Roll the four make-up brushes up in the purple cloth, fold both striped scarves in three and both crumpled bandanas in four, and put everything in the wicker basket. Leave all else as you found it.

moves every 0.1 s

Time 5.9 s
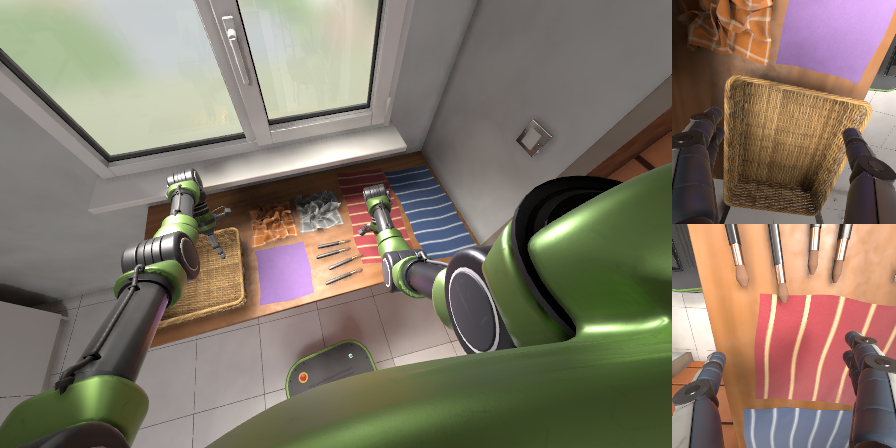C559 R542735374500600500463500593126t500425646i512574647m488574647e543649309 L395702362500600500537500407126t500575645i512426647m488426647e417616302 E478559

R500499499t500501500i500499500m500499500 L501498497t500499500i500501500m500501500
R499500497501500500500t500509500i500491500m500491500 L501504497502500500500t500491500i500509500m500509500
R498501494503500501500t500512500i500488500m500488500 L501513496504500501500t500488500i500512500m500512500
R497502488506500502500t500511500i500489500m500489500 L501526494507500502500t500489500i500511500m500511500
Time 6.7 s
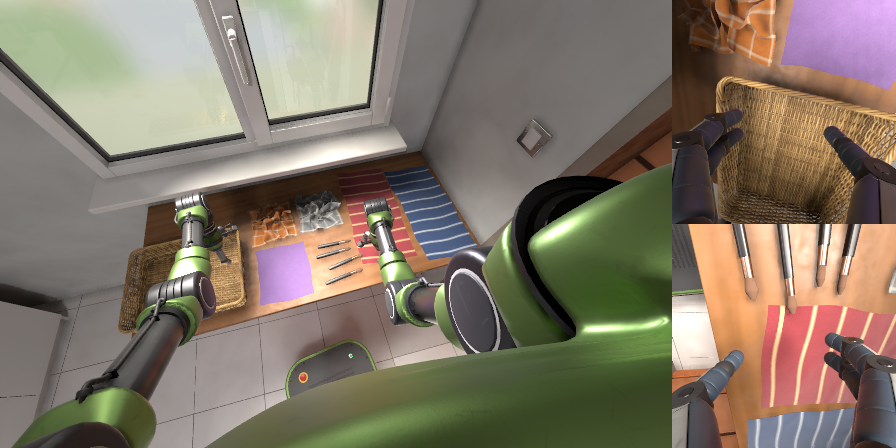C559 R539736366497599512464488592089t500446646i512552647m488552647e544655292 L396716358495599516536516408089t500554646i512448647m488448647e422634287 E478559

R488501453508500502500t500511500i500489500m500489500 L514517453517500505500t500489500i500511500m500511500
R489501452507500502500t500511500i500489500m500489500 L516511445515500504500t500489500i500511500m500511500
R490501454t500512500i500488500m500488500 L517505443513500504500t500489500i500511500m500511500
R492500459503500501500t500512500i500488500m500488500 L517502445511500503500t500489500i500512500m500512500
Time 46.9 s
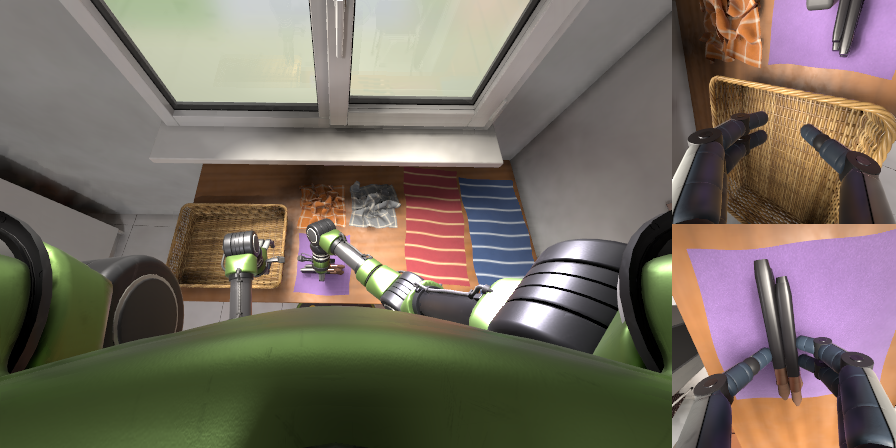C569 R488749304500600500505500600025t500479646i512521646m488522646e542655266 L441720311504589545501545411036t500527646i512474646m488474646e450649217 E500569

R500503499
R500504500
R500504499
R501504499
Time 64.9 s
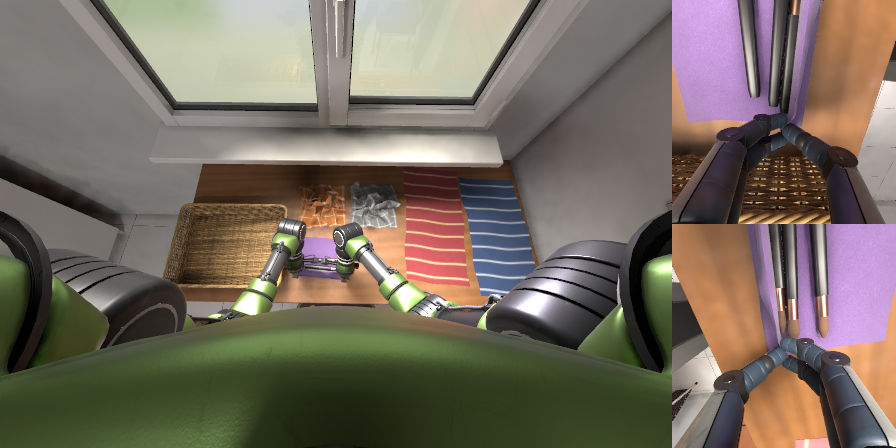C569 R508747300500600499509501600000t500494646i512505647m488504647e555656253 L464747304500600500491500400000t500507645i512495647m488498645e443656247 E500569

R501501486500498500500 L500500485500498500500
R501501481500497500500 L500501480
R500503477 L499503476500497501500
R500504476501498500500 L500504475
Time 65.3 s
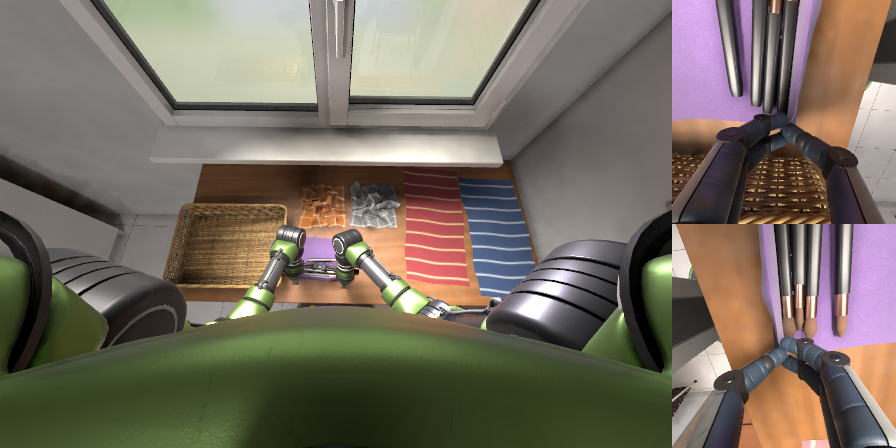C569 R508748294501600499506501600000t500494646i512505647m488504647e557656250 L464748298499600500493500400000t500507645i512495646m488498645e441656242 E500569

R500508475500498500500 L500507474500498500500
R501510476500498500500 L500510475501498500500
R501513478 L499513477
R500514482 L499514481
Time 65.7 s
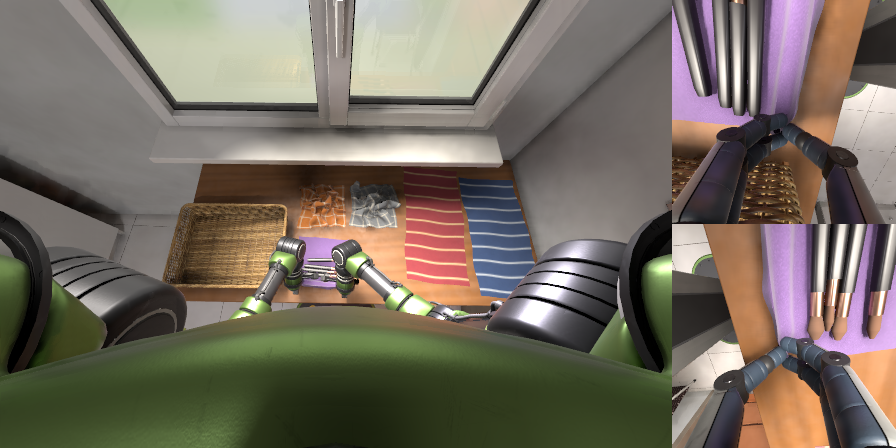C568 R508751286501600500504500600000t500494646i512505647m488504647e560656248 L463751290499600500495500400000t500507645i512495646m488498645e439655237 E500569

R500513486 L499513485
R501510490 L500510490
R501506494 L500506494
L500503497
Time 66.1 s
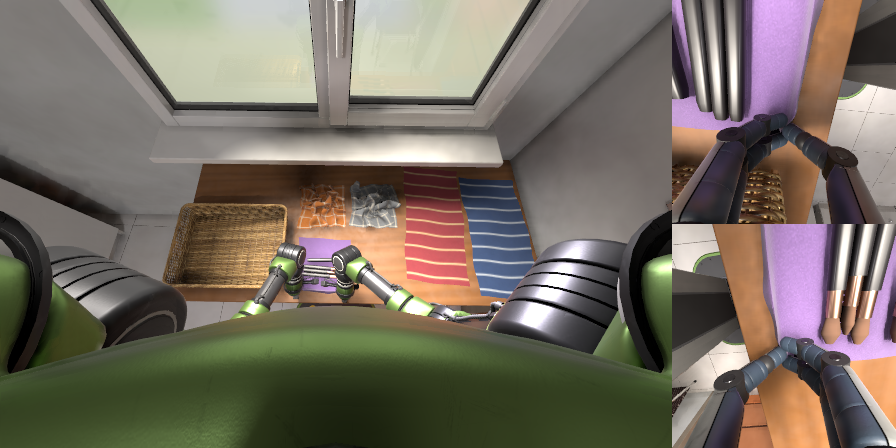C568 R508755283501600500504500600000t500494646i512505647m488504647e561656247 L463754287499600501495501400000t500507645i512495646m488498645e438654235 E500569

hold
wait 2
Rt500523487i500481491 Lt500481489m500512493
Rt500515491i500489494m500490494 Lt500488493i500510495m500506496
Rt500499497i500503498m500503498 Lt500501499i500497499m500494500
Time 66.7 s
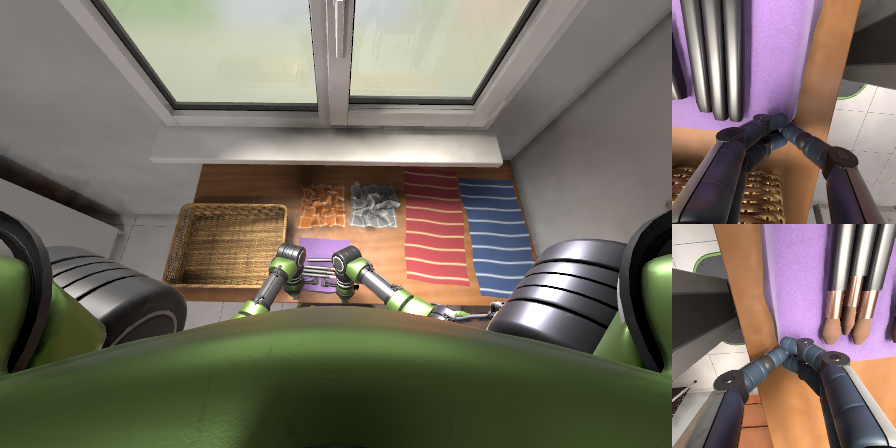C568 R508755283501600500504500600000t500494646i512505647m488504647e561656247 L463755287499600501495501400000t500507644i512495646m488498645e438654235 E500569

Rt500488499i500512499m500513499 Lt500511501i500488500m500485502
Rt500486500i500514500m500514500 Lt500513502i500486501m500484502
Rt500487501i500512501m500512501 Lm500488501
Rt500495501i500505501m500505501 Lt500505500i500495500m500495500
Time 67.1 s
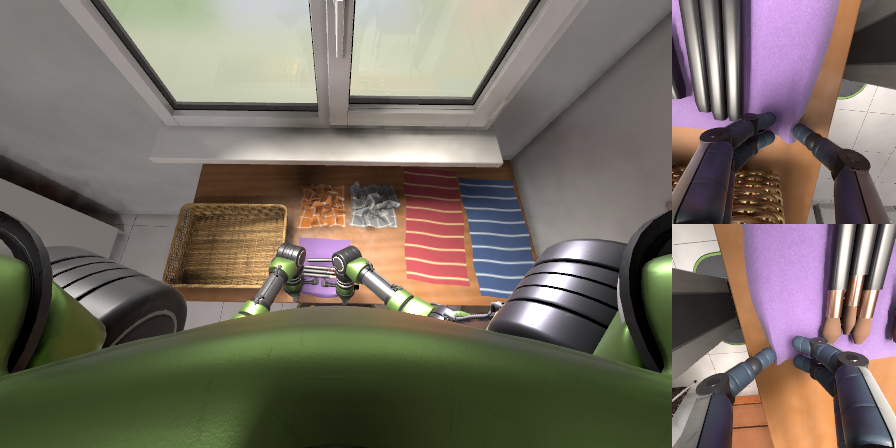C568 R508755283501600500504500600020t500480645i512518647m488518646e561656247 L463755287499600501495500400020t500519646i512482647m488482646e438654235 E500569

Ri500501500 Lt500501500i500499500
hold
Rt500501500
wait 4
R500494499t500498500i500502500m500502500 L500494499
R500488500 L499488498
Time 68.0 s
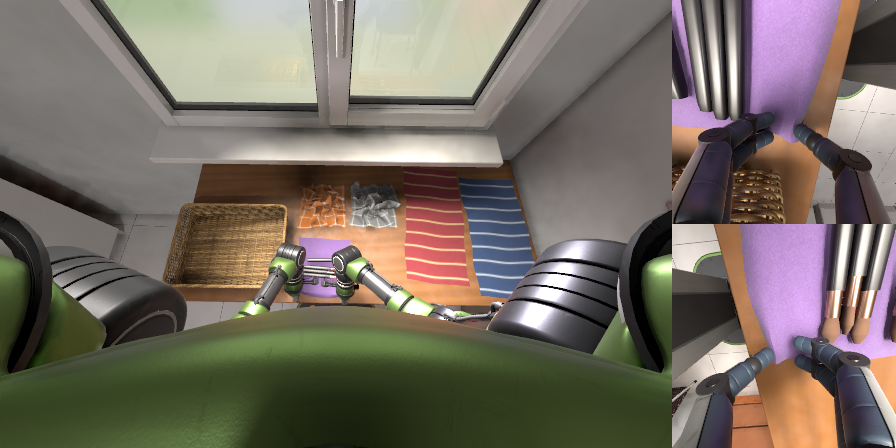C569 R508754283501600500504500600022t500480646i512519646m488519647e561656247 L463754287499600501495501400020t500519646i512482647m488482646e438654235 E500569

R499483503 L498483496
R498481509500499500500 L496481493
R494484520 L493483491
R490488530500498500500 L491487490
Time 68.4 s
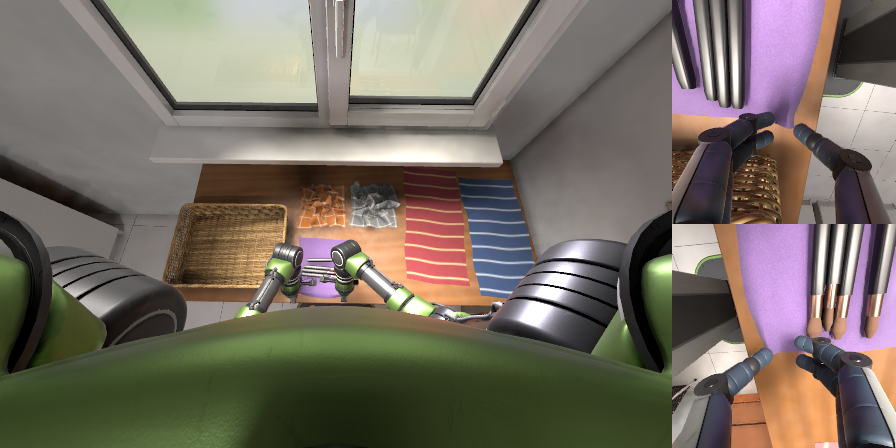C568 R507748287500600500503500600024t500479646i512520647m488520647e561656247 L462748285499600501495501400020t500519646i512482647m488482646e436653231 E500569

R487493535 L492491491
R485497536500499500500 L493494492
R483499535 L495496493
R481500534501499500500 L496497493
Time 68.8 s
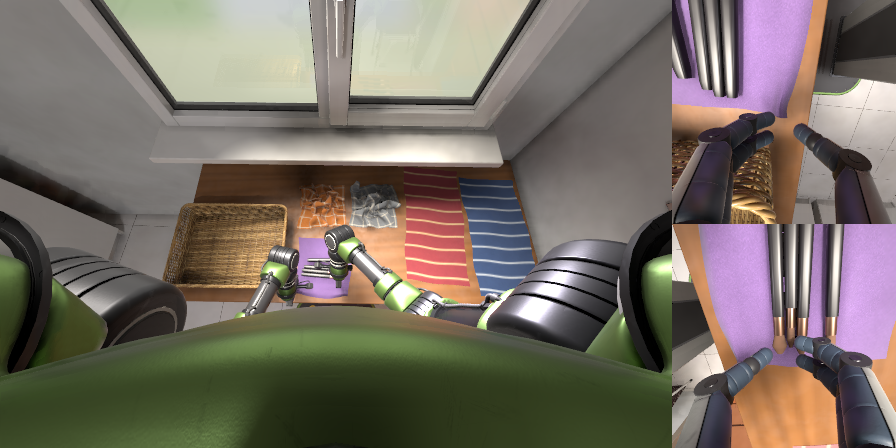C569 R502747299500600499502501600024t500479646i512520647m488520647e553656255 L459746282499600501495501400020t500519646i512482647m488482646e436652226 E500569

R480500533 L497498493
R479501532500499500500 L497499494
R480503529500499500500 L498499494
R481505526 L499499494
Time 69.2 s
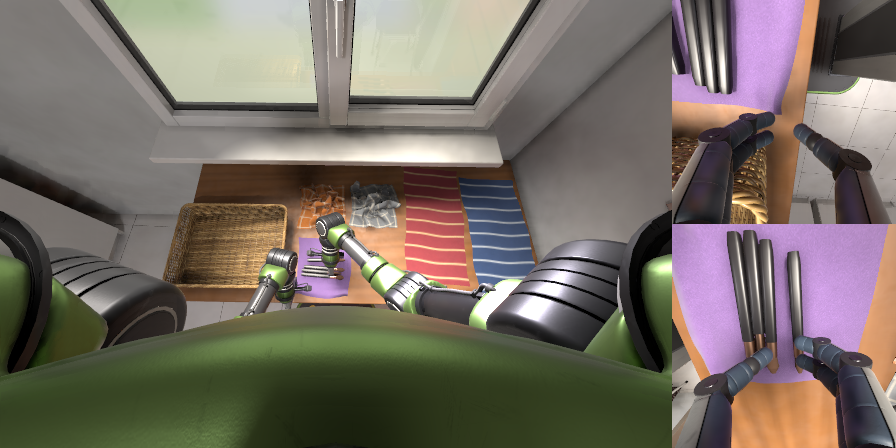C569 R495748310500600499501501600024t500479646i512520647m488520647e545655266 L458745280499600501495501400020t500519646i512482647m488482646e435651224 E500569

R485507520 L500500494
R489508514 L501500495
R494506507 L501500496
hold
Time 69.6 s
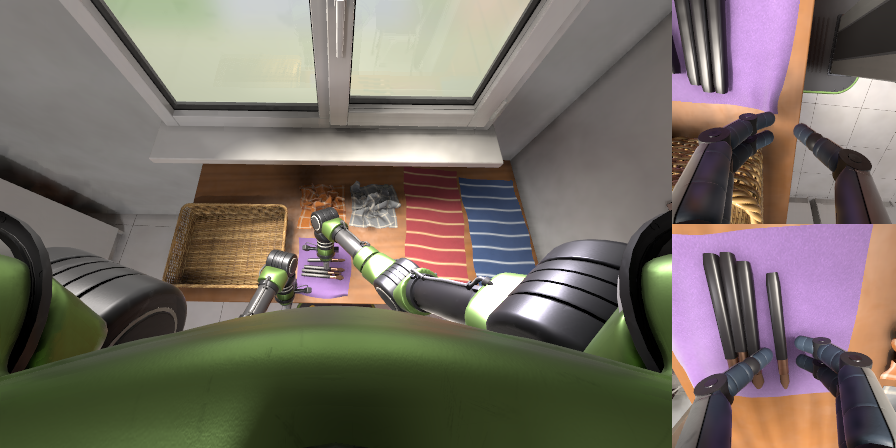C569 R491750315501600500501500600024t500479646i512520647m488520647e539652274 L459746278499600501495500400020t500519646i512482647m488482646e434651223 E500569

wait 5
L501499499
hold
hold
hold
R500500499
R500502499
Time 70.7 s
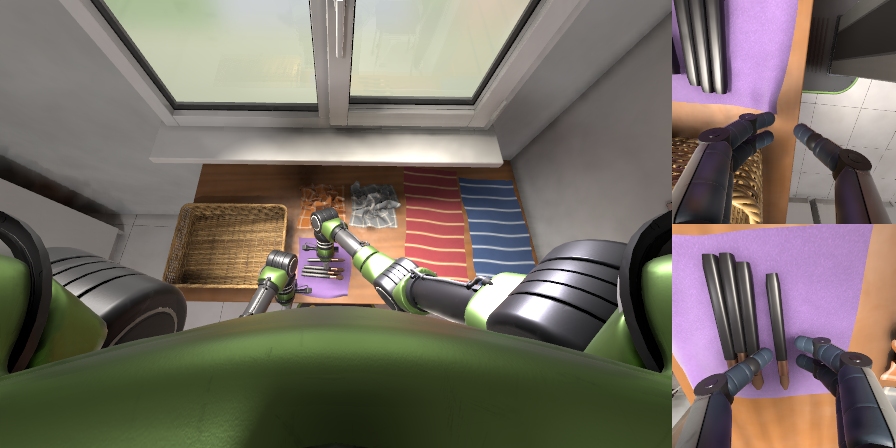C569 R491750315500600500501500600024t500479646i512520647m488520647e538652274 L459745278499600501495500400020t500519646i512482647m488482646e434651223 E500569

R500505499
R500507499
R500508498
R500507498
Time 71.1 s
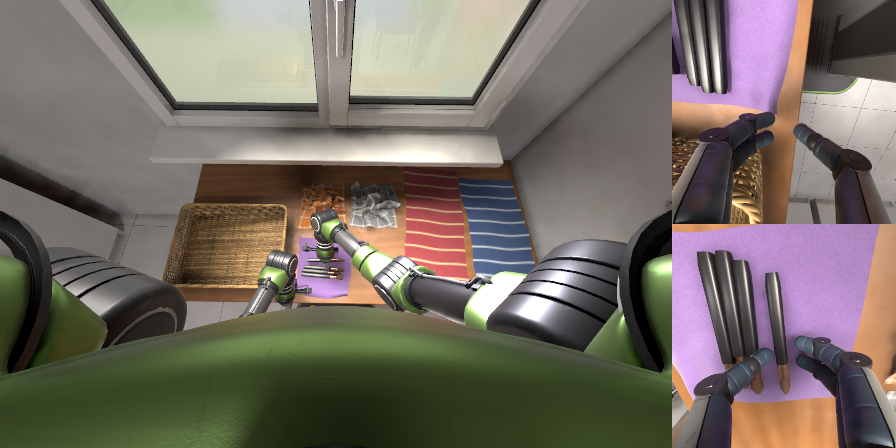C569 R491753315500600500501500600024t500479646i512520647m488520647e537652275 L459745278499600501495500400020t500519646i512482647m488482646e434651223 E500569

R500506498
R500504499
R500503499
hold
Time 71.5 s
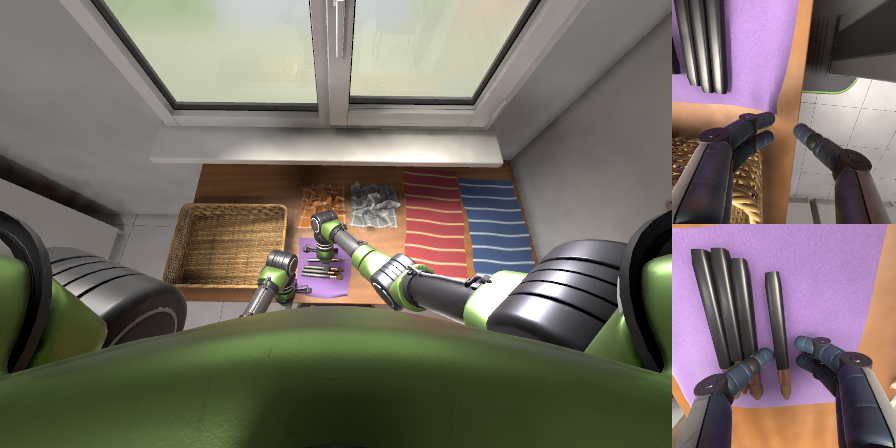C569 R491754315500600500501500600024t500479646i512520647m488520647e536651276 L459745278499600501495500400020t500519646i512482647m488482646e434651223 E500569

hold
hold
R501499499t500504500i500496500m500496500
Rt500505500i500495500m500495500
Rt500505500m500495500
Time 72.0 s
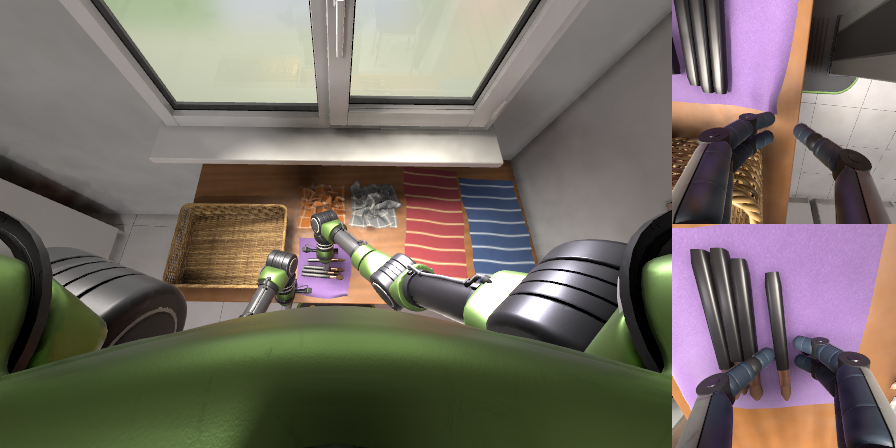C569 R491755315500600500501500600019t500482646i512517647m488518647e536651276 L459745278499600501495500400020t500519646i512482647m488482646e434651223 E500569

Rt500505500i500495500m500495500
Rt500505500i500495500m500495500
Rt500504499i500497499m500497499
Rt500507497i500495498m500495498
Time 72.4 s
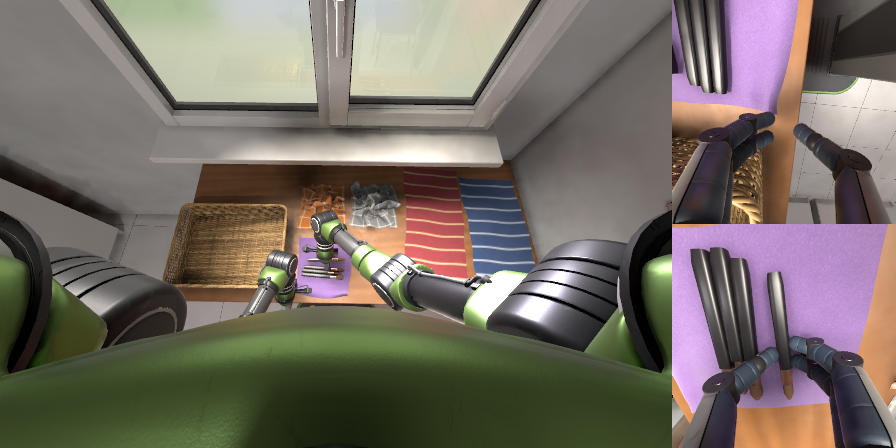C569 R491754315500600500501500600012t500485646i512514647m488514647e536651276 L459745278499600501495500400020t500519646i512482647m488482646e434651223 E500569

Rt500509496i500493497m500493497
hold
R500500498t500509496i500492497m500492497
hold
